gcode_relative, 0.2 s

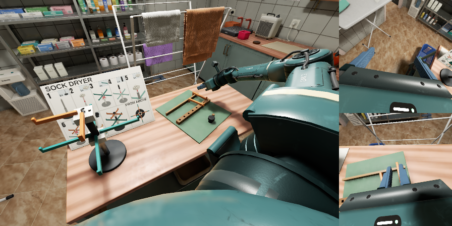R 469 -672 103, 75 -2 -66, -1 -100 1, 19. L 375 444 327, 76 14 -63, 18 -98 0, 110. Base. Head -43 44. Camera 89 -57 554, 53 -50 -69, -69 -73 0

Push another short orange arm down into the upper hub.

T1 G91 G1 X5.2 Y-5.8 Z-11.1 A0.2 B-0.2 C1.4 S19.1
